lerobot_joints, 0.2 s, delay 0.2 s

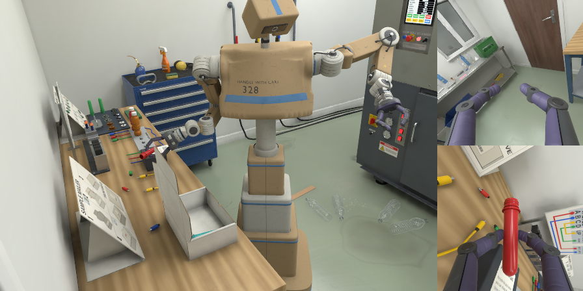R joints -38 -8 8 129 58 -22 23, 163 -549 127, 33 -86 -38, -26 -47 84, 16, tips 0 -16 145, 0 17 146. L joints 64 126 -116 144 30 -10 130, 311 478 322, 96 -1 -29, -14 -89 -43, 32, tips 0 25 146, 0 -24 147. Torso joints 635. Base. Camera 1524 20 865, -88 -15 -45, -13 99 -7
{"right_j1.pos": -37.7, "right_j2.pos": -8.4, "right_j3.pos": 8.3, "right_j4.pos": 129.3, "right_j5.pos": 57.8, "right_j6.pos": -21.5, "right_j7.pos": 22.8, "right_grip.pos": 13, "right_thumb_x.pos": 0.0, "right_thumb_y.pos": -16.1, "right_thumb_z.pos": 145.3, "right_index_x.pos": 0.0, "right_index_y.pos": 16.8, "right_index_z.pos": 145.7, "left_j1.pos": 63.7, "left_j2.pos": 126.4, "left_j3.pos": -115.9, "left_j4.pos": 143.8, "left_j5.pos": 30.1, "left_j6.pos": -9.5, "left_j7.pos": 129.9, "left_grip.pos": 25, "left_thumb_x.pos": 0.0, "left_thumb_y.pos": 24.9, "left_thumb_z.pos": 146.3, "left_index_x.pos": 0.0, "left_index_y.pos": -23.8, "left_index_z.pos": 146.6, "t1.pos": 634.8, "forward.pos": 0.0, "left.pos": 0.0, "turn_left.pos": 0.0}

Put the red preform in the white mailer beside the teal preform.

{"right_j1.pos": -31.1, "right_j2.pos": -7.4, "right_j3.pos": 0.4, "right_j4.pos": 129.4, "right_j5.pos": 56.4, "right_j6.pos": -30.1, "right_j7.pos": 43.3, "right_grip.pos": 1, "right_thumb_x.pos": 0.0, "right_thumb_y.pos": -9.3, "right_thumb_z.pos": 143.1, "right_index_x.pos": 0.0, "right_index_y.pos": 6.3, "right_index_z.pos": 141.8, "left_j1.pos": 63.6, "left_j2.pos": 126.4, "left_j3.pos": -115.8, "left_j4.pos": 143.9, "left_j5.pos": 30.0, "left_j6.pos": -9.5, "left_j7.pos": 130.0, "left_grip.pos": 26, "left_thumb_x.pos": 0.0, "left_thumb_y.pos": 24.9, "left_thumb_z.pos": 146.3, "left_index_x.pos": 0.0, "left_index_y.pos": -24.2, "left_index_z.pos": 146.7, "t1.pos": 634.4, "forward.pos": 0.0, "left.pos": 0.0, "turn_left.pos": 0.0}
